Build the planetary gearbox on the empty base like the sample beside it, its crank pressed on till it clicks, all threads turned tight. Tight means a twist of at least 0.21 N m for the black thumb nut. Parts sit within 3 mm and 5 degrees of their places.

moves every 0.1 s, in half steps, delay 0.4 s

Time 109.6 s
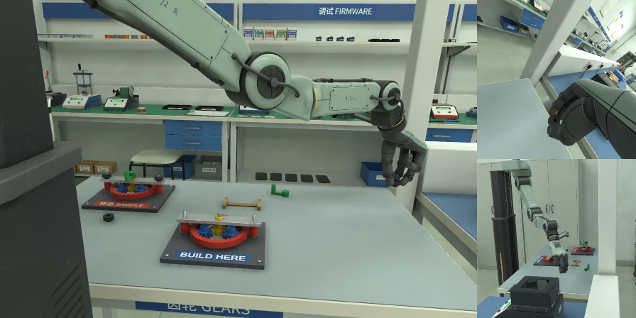C517 R612574465500600500591500543017t519536648i531572650m508574649r487551568e512506407

R500464500e498466499
R498466499e498466499
R498464499e498464499
R500462500e500462500
R500462500e500462500
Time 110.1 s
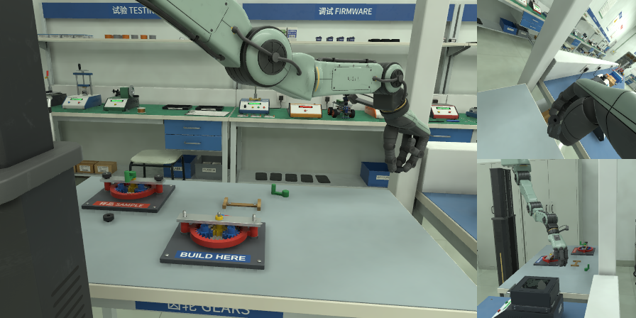C517 R612564465500600500591500543017t519536648i531572650m507574649r487551567e512496407

R500464500e500462500
R500464500e500462500
R500464500e500464500
R500466500e498464499
R500472500e500464500
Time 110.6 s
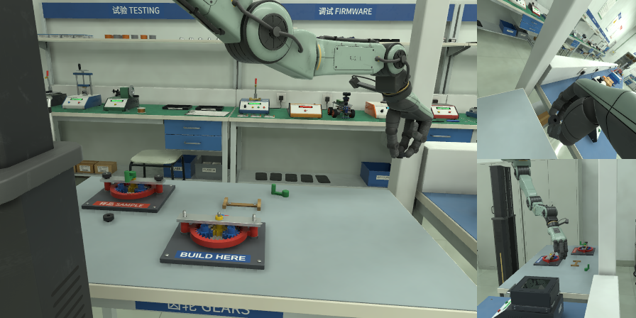C517 R612554465500600500591500543017t519536648i531572650m507574649r487551567e511486407

R500480500e500466500
Re500480500
hold
hold
hold
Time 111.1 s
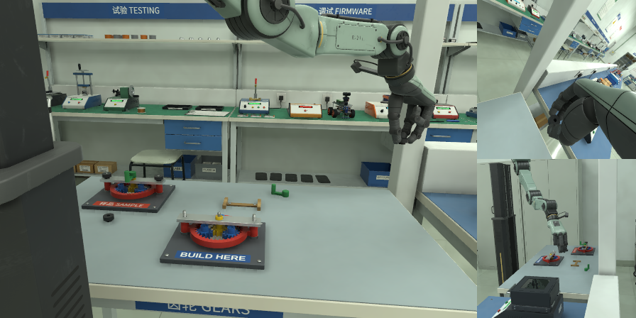C517 R612546465500600500591500543017t519536648i531572650m507574649r487551567e512476407

hold
B497500500
B488500500
B475500500
R499494493501500498500 B462500500
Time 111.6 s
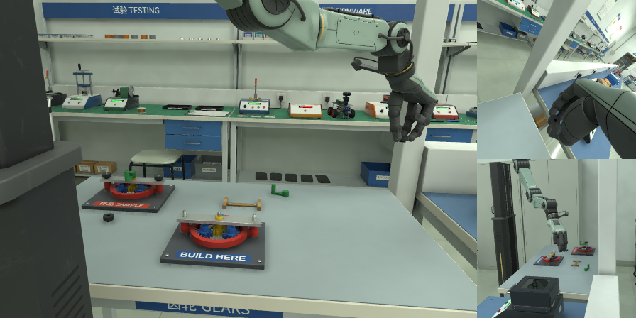C517 R612545465500600500591500543017t519536648i531572650m507574649r487551567e512475407

B454500500
B451500500
B453500499
Rt504514497i498490497 B459500499
B469500500
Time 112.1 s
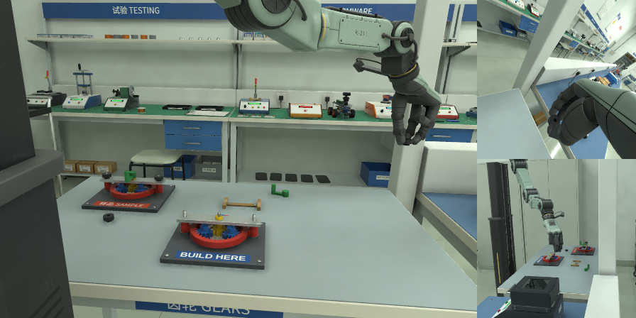C517 R611546453501600500591500543017t519536648i531572650m507574649r487551567e510476391

B482500500
hold
Rt502515495i498490496
hold
hold
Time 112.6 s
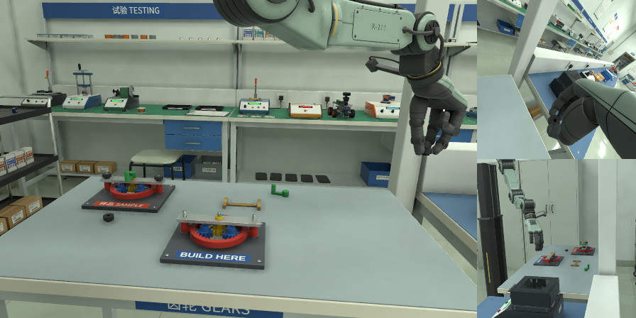C517 R609545430501600501591499542017t520536649i531572650m507573649r487551567e508476371

hold
hold
hold
hold
hold
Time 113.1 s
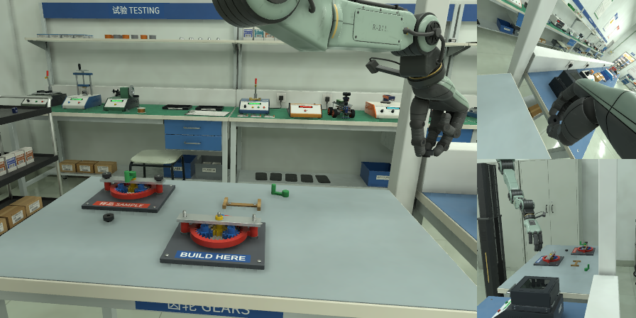C517 R609545430501600500591499542017t520536648i531571650m507573649r487551567e509476372

Rt501515496
R496492498
R490480497
R476482499
R452496499
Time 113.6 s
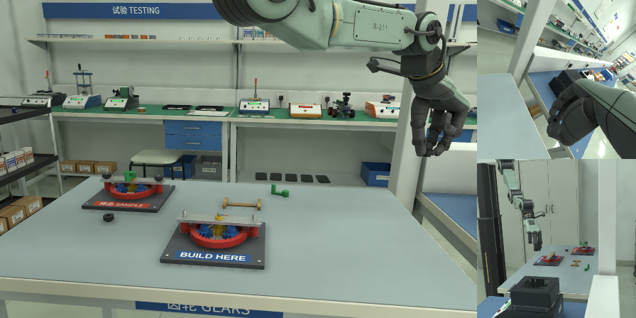C517 R609545430501600500591499542017t520536648i531571650m507573649r487551567e509476371

R433510496t502517496i498489497
R419518496t503519494i498488496m500493497
R407524494t503522494i498487496m500492497
R396532494i497487495
R394536493
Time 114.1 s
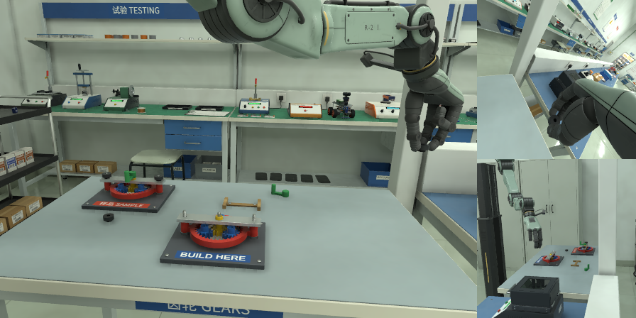C517 R601543429501600500591499542017t519536648i531571650m507573649r487551567e499488369

R395536495
R395538495
R396538494
R396540494
R396540494
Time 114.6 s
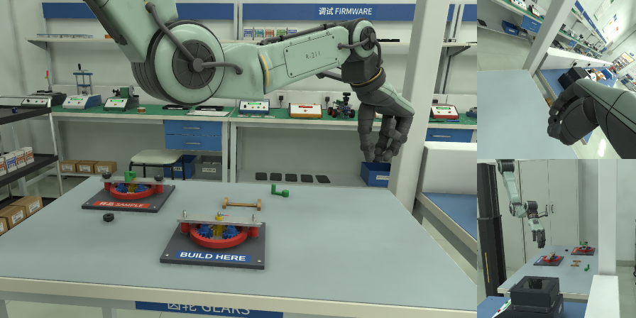C517 R575550428501600500591499542017t519536648i530571650m507573649r487551567e477506361

R398540494
R400542495
R400544495
R402544494
R405546493
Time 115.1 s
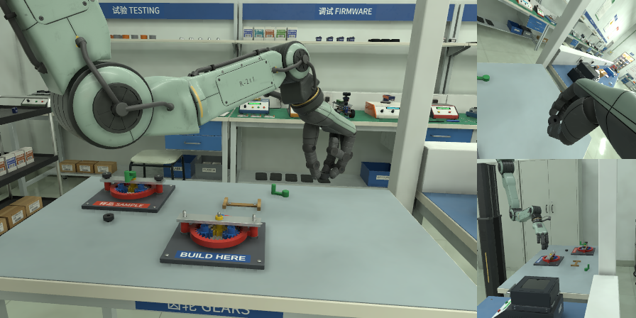C517 R546561427501600500591499542017t519536648i530571650m507573649r487551567e456516351

R422544495
R450534498
R474524498
R491518500t503518494i498488496m500493497
R500512500t503514496i499490497m501495498
